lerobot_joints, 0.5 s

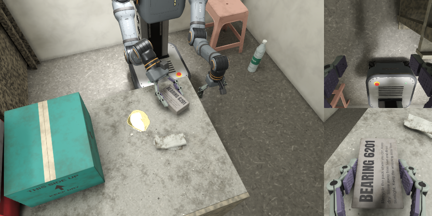R joints 44 2 98 20 -87 168, 700 -162 809, 78 30 -56, 35 -93 0, 70. L joints 45 -16 70 -13 -115 6, 597 97 593, 0 0 -100, 0 -100 0, 106. Torso joints 373. Camera 1212 -388 1590, -52 18 -84, 32 95 1
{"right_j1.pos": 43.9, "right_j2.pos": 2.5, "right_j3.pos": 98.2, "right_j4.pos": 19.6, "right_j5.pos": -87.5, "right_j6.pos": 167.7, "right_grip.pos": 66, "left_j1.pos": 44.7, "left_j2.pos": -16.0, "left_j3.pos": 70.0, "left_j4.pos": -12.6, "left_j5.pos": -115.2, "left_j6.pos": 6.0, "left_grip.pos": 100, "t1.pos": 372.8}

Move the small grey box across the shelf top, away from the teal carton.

{"right_j1.pos": 43.2, "right_j2.pos": 2.5, "right_j3.pos": 98.2, "right_j4.pos": 19.7, "right_j5.pos": -86.9, "right_j6.pos": 167.5, "right_grip.pos": 83, "left_j1.pos": 44.7, "left_j2.pos": -16.0, "left_j3.pos": 69.9, "left_j4.pos": -12.6, "left_j5.pos": -115.1, "left_j6.pos": 6.0, "left_grip.pos": 100, "t1.pos": 372.9}
